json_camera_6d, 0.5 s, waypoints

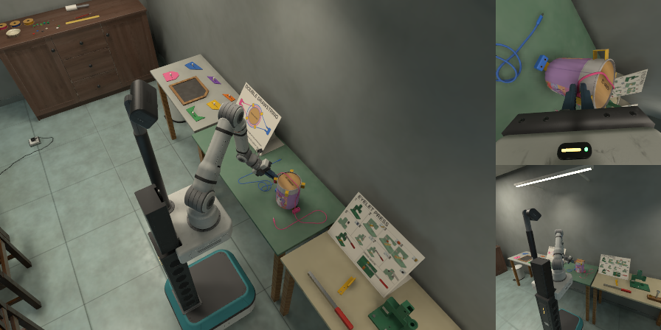R 150 68 1987, 76 55 34, 59 -39 -70, 8. Base. Camera 1718, -2 -65 -76
{"arm": {"position": [0.150, 0.068, 1.987], "rotation": [0.258, -0.736, 0.626, 0.594, -0.391, -0.703], "gripper": 0.008}, "base": [0.000, 0.000, 0.000]}

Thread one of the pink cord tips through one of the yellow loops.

{"arm": {"position": [0.124, 0.055, 1.976], "rotation": [0.256, -0.737, 0.625, 0.647, -0.350, -0.677], "gripper": 0.009}, "base": [0.000, 0.000, 0.000]}
